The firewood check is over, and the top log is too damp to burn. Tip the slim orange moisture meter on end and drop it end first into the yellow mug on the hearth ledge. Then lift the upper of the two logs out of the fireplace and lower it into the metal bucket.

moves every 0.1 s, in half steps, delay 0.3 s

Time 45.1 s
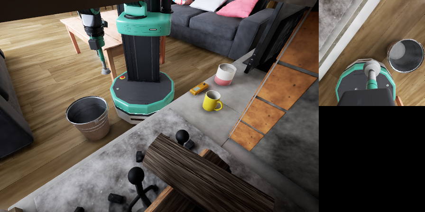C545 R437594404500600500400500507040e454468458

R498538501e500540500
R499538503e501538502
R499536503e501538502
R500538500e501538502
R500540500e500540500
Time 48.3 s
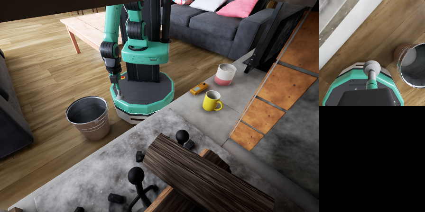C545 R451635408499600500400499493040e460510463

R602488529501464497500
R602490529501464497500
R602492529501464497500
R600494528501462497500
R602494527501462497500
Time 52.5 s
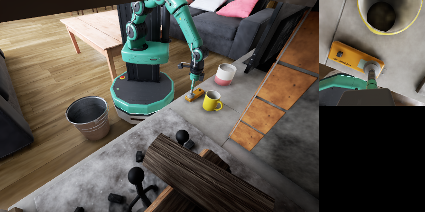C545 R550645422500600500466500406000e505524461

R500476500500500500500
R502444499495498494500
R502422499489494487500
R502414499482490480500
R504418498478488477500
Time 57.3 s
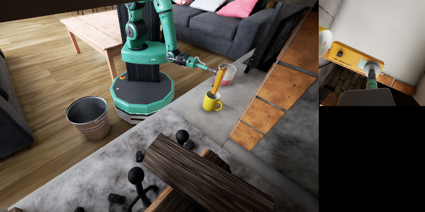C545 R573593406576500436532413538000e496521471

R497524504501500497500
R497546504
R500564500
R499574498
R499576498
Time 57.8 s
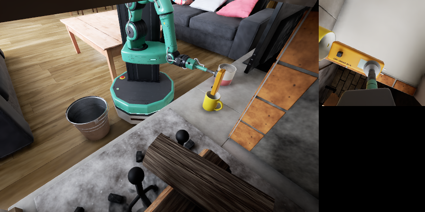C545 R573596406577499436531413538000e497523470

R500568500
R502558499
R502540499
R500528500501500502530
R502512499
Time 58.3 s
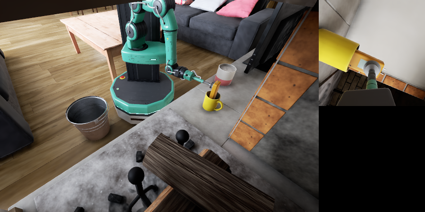C545 R573616406576499436531413538000e506540462

R502506499
hold
hold
hold
hold
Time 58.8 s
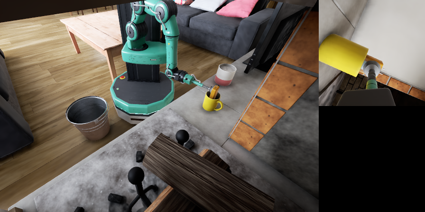C545 R573620406576500436532413538040e508543461

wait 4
R496496502
hold
hold
hold
R488494503
R474490506501500497500
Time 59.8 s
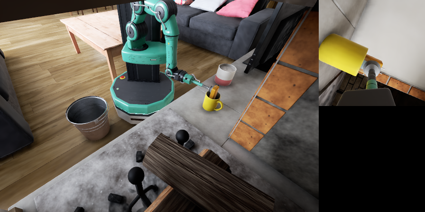C545 R573620406576500436532413538040e507542461

R457482503506504495500
R447476496511508490500
R454478482515516486500
R467486467520520482500
R478488459521522479500
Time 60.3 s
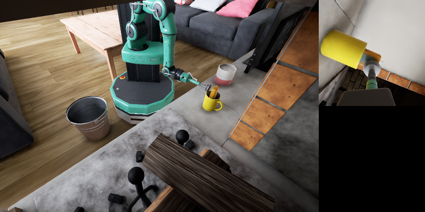C545 R566617407575500434530411535040e505540461

R481488456520522477500
R484490457519524475500
R484490457519524475500
R485490459518522473500
R482490458517522474500
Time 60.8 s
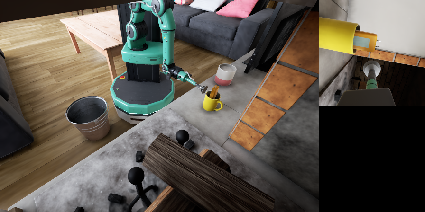C545 R559613397561500421516402512040e503536463

R482492458517522474500
R484490457516522473500
R482492458514522473500
R482490458513522472500
R484488457512522470500
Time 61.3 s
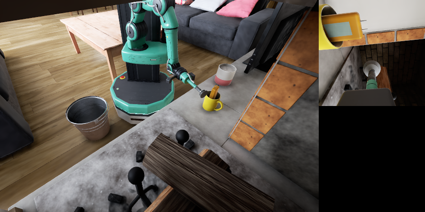C545 R555611386546501411495400496040e504535463

R484490457510522471500
R484490457510522471500
R482490458509522472500
R482490458508522470500
R481490456507522468500
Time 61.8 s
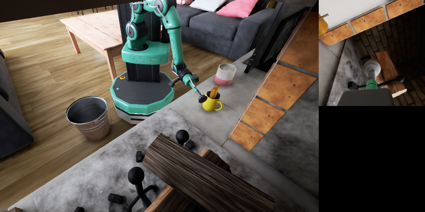C545 R551609374526502404465407489040e506536461

R483488455505522469500
R482490458503520470500
R482490458503520470500
R481490456501520469500
R484488457501522469500
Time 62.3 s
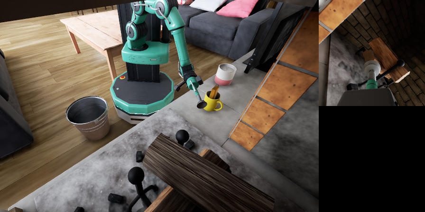C545 R547607363510502400441420493040e508538459

R484490457501522469500
R484488457498520468500
R481492456496520469500
R481490456494520469500
R481490456494520469500
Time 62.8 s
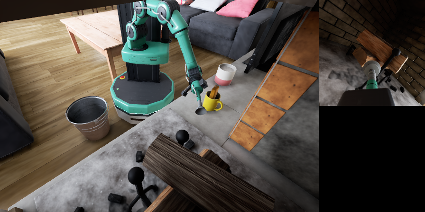C545 R543604351491503400420440505040e510541455

R482488458494520469500
R482488458492520470500
R484490461492518473500
R486492467492516475500
R491492476493512481500
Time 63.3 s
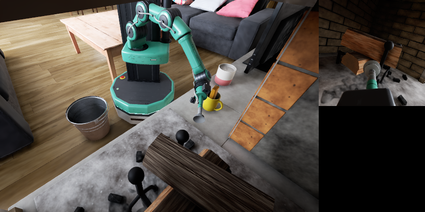C545 R538602338472503404409468525040e513550448

R492494484495506489500
R494496492497502495500
hold
R501498502500500500500
R501498502
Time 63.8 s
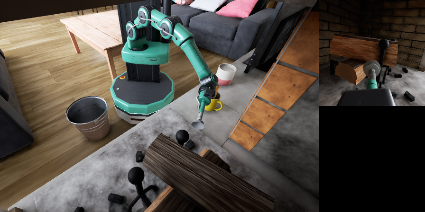C545 R535601332464503407408483535040e514555445

hold
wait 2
R495500489
R490500474
R483502455
R480502441500498500500
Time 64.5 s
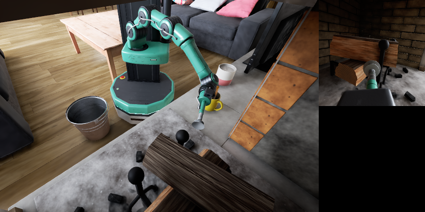C545 R536601332464504407408483535040e514556444

R475504434
R473502440500498500460
R472500447
R472498456
R474498464499498498500
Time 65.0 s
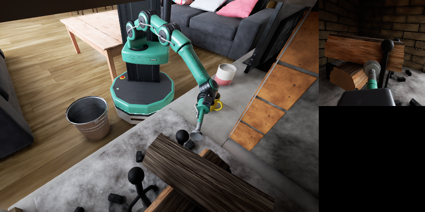C545 R532602319464504407408483535040e512563438

R478498473
R483496479
R486498485500496500500
R489496485498492501500
R487496486498488501500
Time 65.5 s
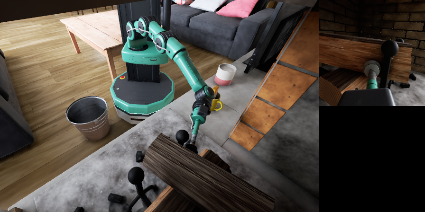C545 R525602307465504407408483534000e507569432

R488498488500486500500
R493498490502486499500
hold
R497498495
hold
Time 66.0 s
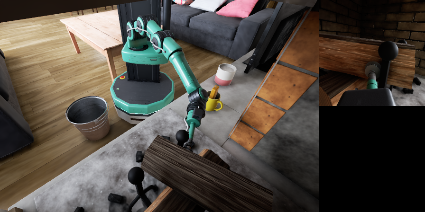C545 R522602304471503404405483528000e504567431

hold
R500496496500498504500
R501492493502498508500
R502486490503500516500
R504480489504502522500
R504476489505502529500
R505474491504500531500
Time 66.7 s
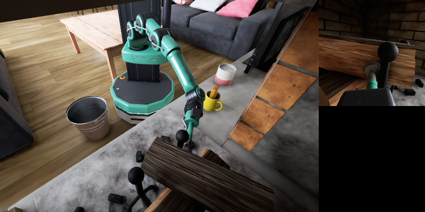C545 R522601303474505404405480524000e503565431

R505474491504500531500
R505474491504500531500
R504474494504500531500
R502472495504498531500
R500470496504498531500
